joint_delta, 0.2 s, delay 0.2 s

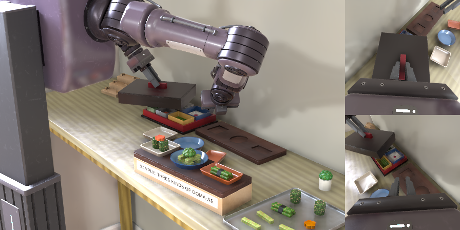R joints 54 79 -89 119 -11 -4 -114, 476 -187 118, 54 56 -62, 72 -70 0, 17. L joints 91 53 -114 100 -33 11 -110, 536 119 131, 22 -57 -79, -94 -35 0, 15. Torso joints 822. Base. Camera -832 -1171 733, 70 62 -36, 66 -75 -3

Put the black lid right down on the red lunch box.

R498499498498504500497500 L515375476376487632400485 T502 B500500500
